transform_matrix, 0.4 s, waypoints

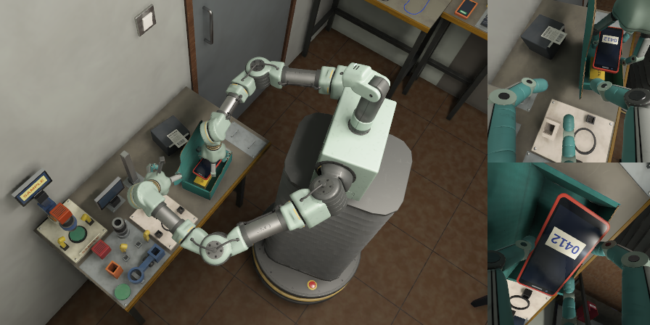R 474 78 100, 0 -1 -100, -99 17 0, 74, tips 0 -57 146, 35 21 146, -33 19 146. L 591 239 195, 8 -67 -74, -85 -43 29, 67, tips 0 42 147, 36 -21 147, -36 -21 147. Base. Camera 134 849 1647, 13 -46 -88, -93 -36 5
right matrix: -0.169 -0.986 -0.002 0.474 -0.986 0.169 -0.008 0.078 0.009 0.000 -1.000 0.100; gripper: 0.074; thumb: 0.000 -0.057 0.146; index: 0.035 0.021 0.146; middle: -0.033 0.019 0.146
left matrix: 0.513 -0.855 0.077 0.591 -0.611 -0.427 -0.666 0.239 0.602 0.295 -0.742 0.195; gripper: 0.067; thumb: 0.000 0.042 0.147; index: 0.036 -0.021 0.147; middle: -0.036 -0.021 0.147
base: 0.000 0.000 0.000

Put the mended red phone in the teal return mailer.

right matrix: -0.063 -0.998 -0.002 0.477 -0.998 0.063 -0.002 0.092 0.002 0.002 -1.000 0.099; gripper: 0.059; thumb: 0.000 -0.036 0.145; index: 0.026 0.005 0.142; middle: -0.027 0.007 0.143
left gripper: 0.068
